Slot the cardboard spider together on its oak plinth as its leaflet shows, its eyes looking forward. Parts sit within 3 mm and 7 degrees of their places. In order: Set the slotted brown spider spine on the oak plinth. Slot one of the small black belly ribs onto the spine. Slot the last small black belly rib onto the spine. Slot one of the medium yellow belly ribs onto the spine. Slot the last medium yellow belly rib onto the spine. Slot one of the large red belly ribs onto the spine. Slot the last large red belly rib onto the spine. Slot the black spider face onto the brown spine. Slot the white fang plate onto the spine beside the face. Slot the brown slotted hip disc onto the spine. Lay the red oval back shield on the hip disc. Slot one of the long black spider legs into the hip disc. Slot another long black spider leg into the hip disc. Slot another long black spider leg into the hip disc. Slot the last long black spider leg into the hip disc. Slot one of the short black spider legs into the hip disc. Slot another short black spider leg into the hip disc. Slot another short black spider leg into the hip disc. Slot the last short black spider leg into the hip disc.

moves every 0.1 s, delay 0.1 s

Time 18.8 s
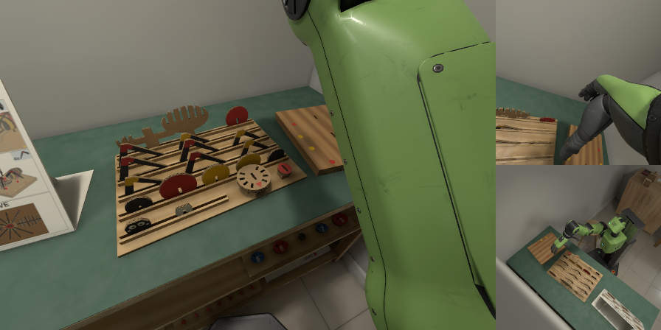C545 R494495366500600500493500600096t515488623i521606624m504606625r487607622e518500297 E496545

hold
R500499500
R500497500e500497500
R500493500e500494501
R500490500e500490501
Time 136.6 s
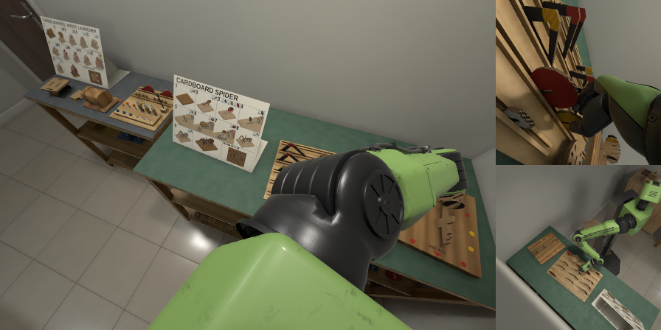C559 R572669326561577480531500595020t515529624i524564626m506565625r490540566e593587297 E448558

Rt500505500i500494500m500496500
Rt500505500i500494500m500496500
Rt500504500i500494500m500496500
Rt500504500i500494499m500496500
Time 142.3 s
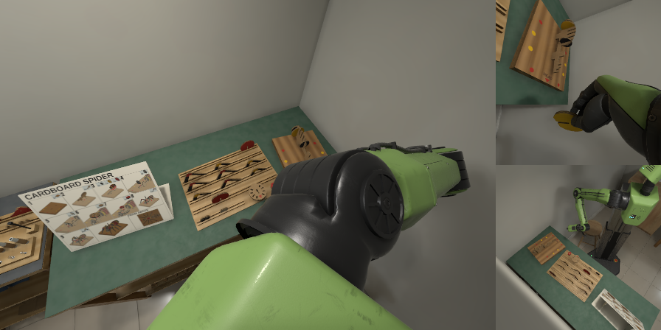C558 R572669326561577480531500595001t515538624i524554625m506555625r490543556e592587298 E448558

B500500484
R498499501
hold
Rt502511497m500494497
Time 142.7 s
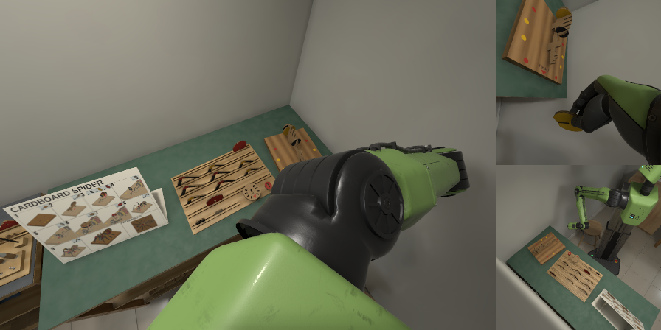C558 R572668326561577481530500595001t515538624i524554625m506555625r490543556e593587297 E448558

hold
hold
hold
R497503514500497500500
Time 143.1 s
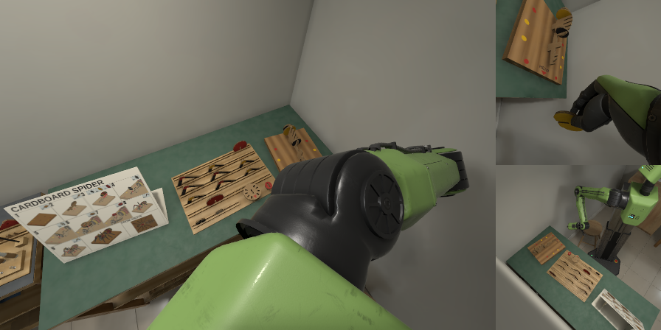C559 R572668326561577481530500595002t515538625i524554625m507555625r490543556e593587297 E448558

R493505528500494500500
R490507539500492500500
R489507545500491500500
R490506547500491500500
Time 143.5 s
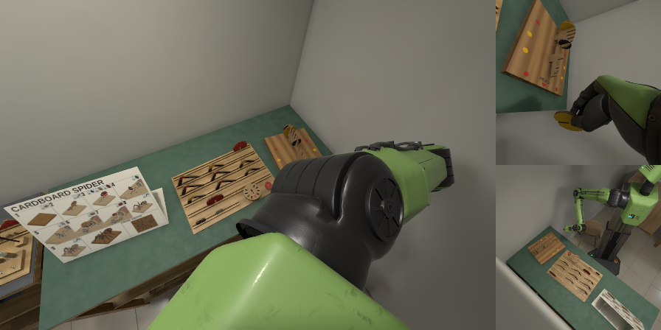C559 R569671339563576486522500598002t515538625i524554625m507555625r490543556e591589301 E448558

R490504547500491500500
R490502547500490500500
R490501548500490500500
R490500548500490500500
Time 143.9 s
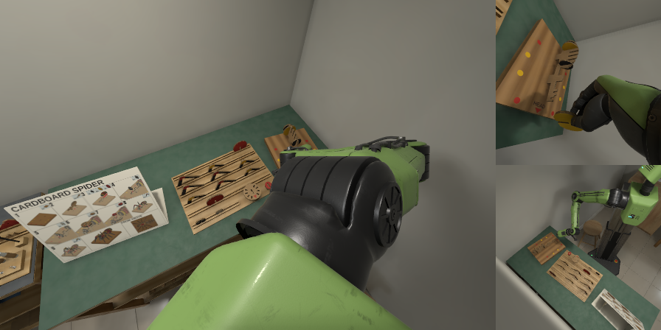C558 R565673360565576494508500600002t515538625i524554625m507555625r490543556e585592307 E448558

R490499548501490501500
R491497547501489501500
R491495547501489500500
R491493547501489500500
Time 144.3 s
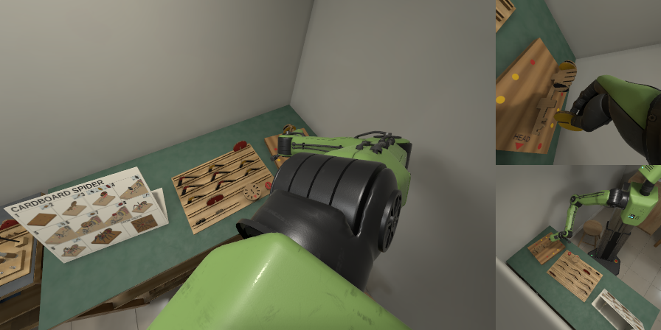C559 R561673381565576504493500600002t515538625i524554625m507555625r490543556e579595312 E448558

R491493546502489501500
R493492542502489501500
R494492537502490501500
R495492530502492500500
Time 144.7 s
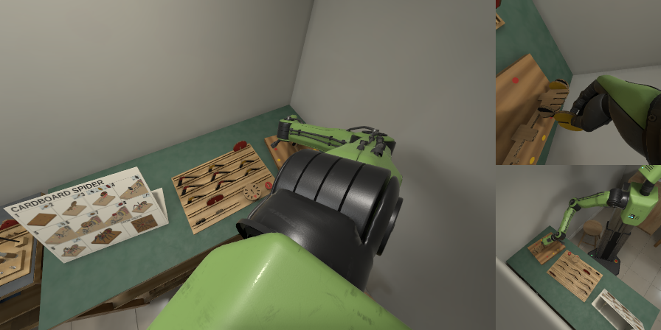C559 R557670400563576515478499597002t515538625i524554625m507555625r490543556e573597317 E448558

R496493522502494500500
R498495512501496500500
hold
R501499500
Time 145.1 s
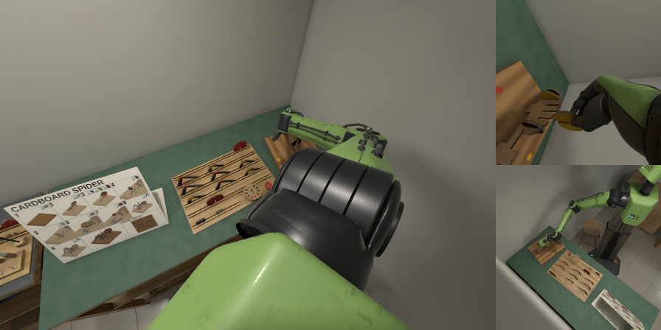C559 R556668409562576521470497595002t515538625i524554625m507555625r490543556e570598320 E448558

hold
hold
R500503500e501503500
R500508500e501508500
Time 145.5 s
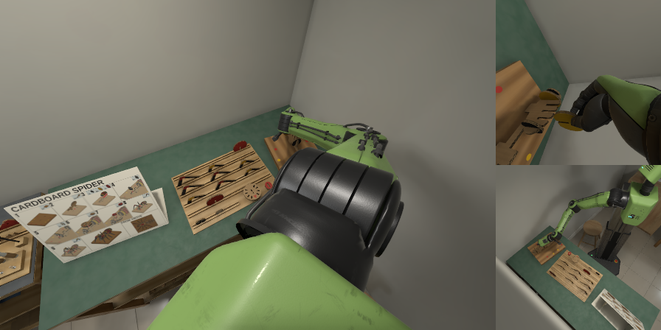C559 R556668409561576521470497595002t515538625i524554625m507555625r490543556e570598320 E448558

R499509499e501509500
R499505499
R500501500
hold
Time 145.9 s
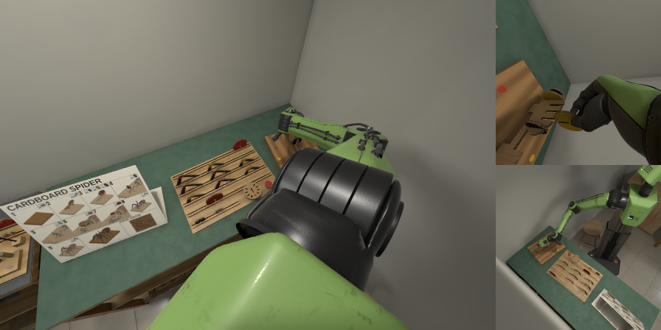C559 R556668409561576521470497595002t515538625i524554625m507555625r490543556e570598320 E448558

hold
R499500500
R499501500500501500500
R499501500
hold
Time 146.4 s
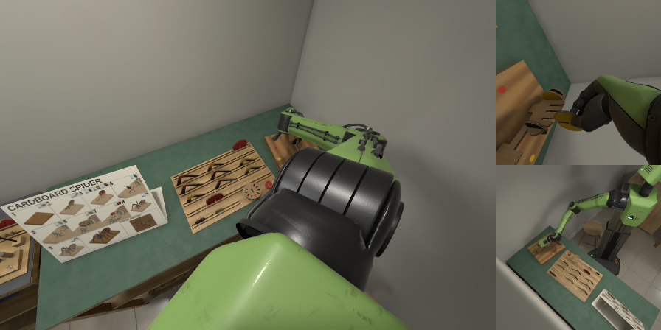C559 R556669409561576521471497596002t515538625i524554625m507555625r490543556e569598320 E448558

hold
Rt502511496i499495498m499494497
hold
hold
R500500500
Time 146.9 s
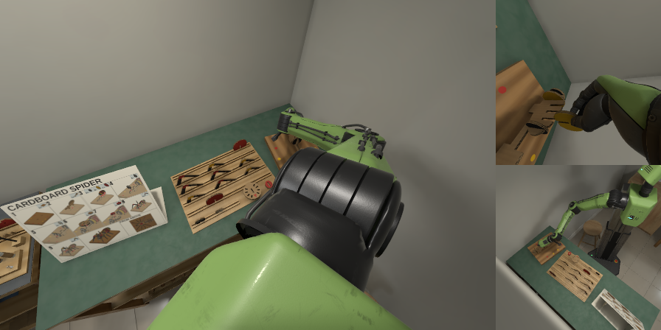C559 R555669409562576521471497596002t515538624i524554625m507555625r490543556e569599320 E448558

R501500500
hold
hold
hold
R500502500e500503500
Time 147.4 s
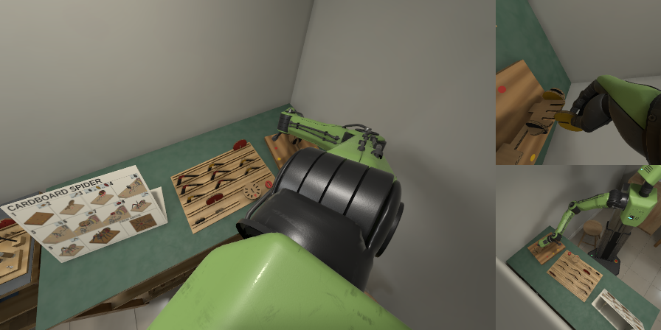C559 R556669409562576521471497596002t515538624i525554625m506555625r490543556e569599320 E448558

R500509500e500510500
R499517499e500518500
R499523499e499523500
R500524500e499524500
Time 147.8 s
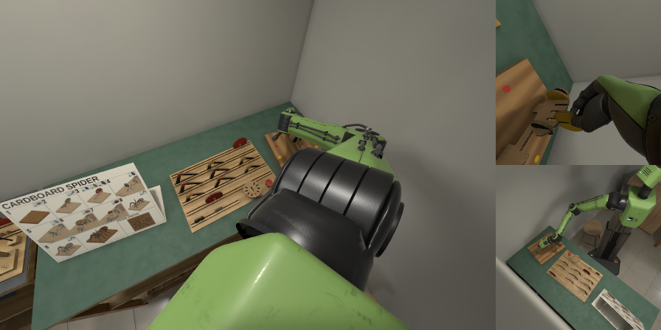C558 R556669409562576521471497596002t515538624i525554625m506555625r490543556e569597320 E448558

R500520500e500521500
R499512500e500513500
hold
hold
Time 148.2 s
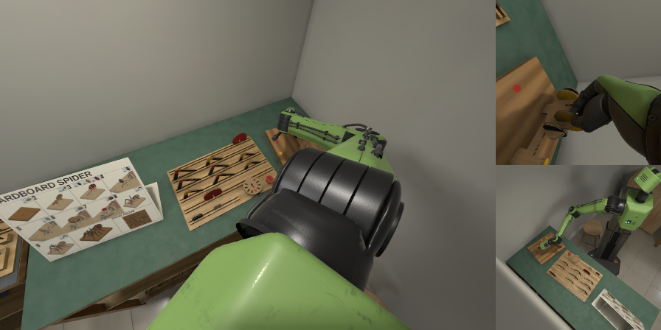C559 R556669409562576521471497596002t515538624i525554625m506555625r490543556e569598320 E448558

hold
hold
hold
R500504500e500505500
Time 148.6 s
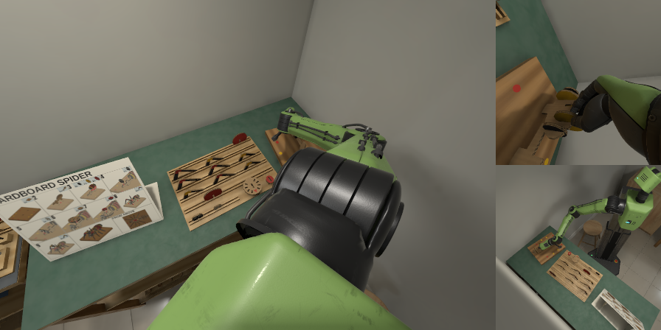C559 R556669409562576521471497596002t515538624i525554625m506555625r490543556e569598320 E448558

R500511499e500512500
R500516499e500517500
R500515500e500516500
R500509500
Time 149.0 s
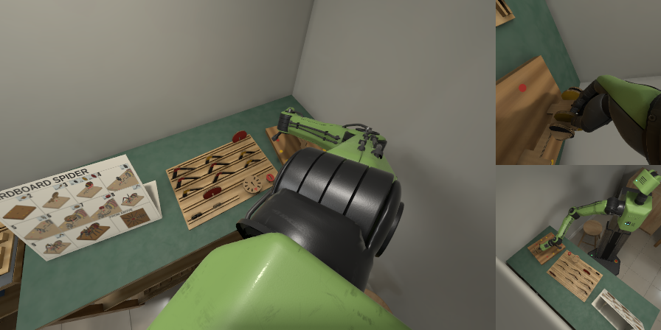C559 R556669409562576521471497596001t515538624i525554625m506555625r490543556e570597320 E448558

hold
hold
hold
R500500500
